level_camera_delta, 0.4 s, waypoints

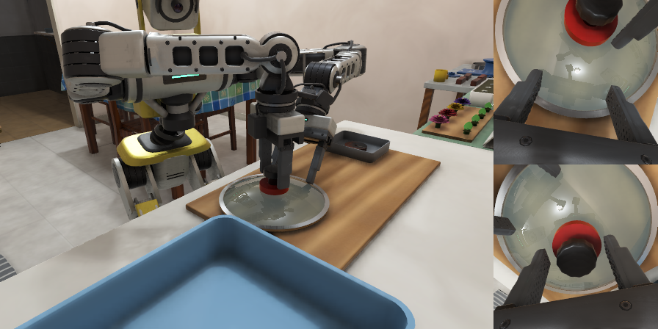R 47 270 551, 0 100 0, 39 0 -92, 60. L 88 299 613, -31 81 -49, -84 0 53, 70. Base. Camera 339, 0 42 91, 100 1 0

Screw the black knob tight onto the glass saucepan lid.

R500482499500501500500 L502485503500500499500 B500500500
